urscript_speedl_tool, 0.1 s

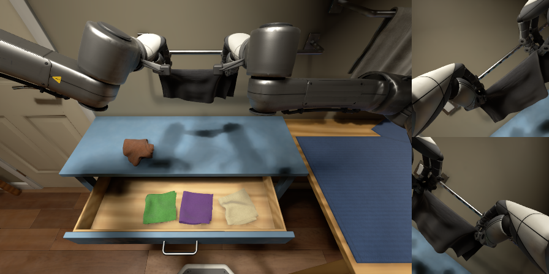R 66 240 492, -6 87 49, -14 -49 86, 0, tips 18 45 133, 25 60 135, 7 60 134, -12 56 132. L -121 241 492, 6 87 49, -13 49 -86, 0, tips 18 -45 133, 24 -60 135, 6 -61 134, -11 -56 131. Base. Head 0 47. Camera 1412, 0 73 68, 100 0 0

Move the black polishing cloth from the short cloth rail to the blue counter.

speedl(in_tool([-0.014, -0.042, 0.102, 0.00, 0.00, 0.00]), a=5) # right
rq_move(255) # right
set_thumb([0.000, 0.000, 0.000]) # right
set_index([0.000, 0.000, 0.000]) # right
set_middle([0.000, 0.000, 0.000]) # right
set_ring([0.000, 0.000, 0.000]) # right
speedl(in_tool([0.015, 0.032, 0.103, 0.00, 0.00, 0.00]), a=5) # left
rq_move(255) # left
set_thumb([0.000, 0.000, 0.000]) # left
set_index([0.000, 0.000, 0.000]) # left
set_middle([0.000, 0.000, 0.000]) # left
set_ring([0.000, 0.000, 0.000]) # left
set_base([0.000, 0.000, 0.00])
set_head([0.00, 0.00])
